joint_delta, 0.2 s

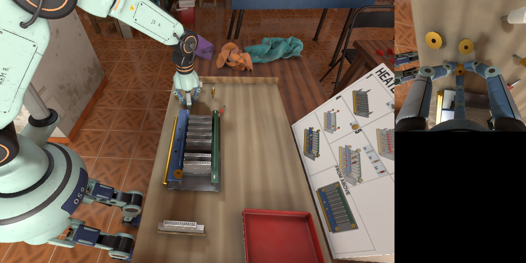R joints -39 32 92 -9 48 63, 403 338 33, 1 0 -100, 95 -33 1, 19, tips 0 -17 147, 15 8 146, -16 8 147. Torso joints 217. Base. Camera 488 -250 566, -6 63 -77, 100 5 -3

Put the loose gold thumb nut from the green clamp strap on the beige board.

R500499500500501502504t500497500i502501500m497502500 B500500500
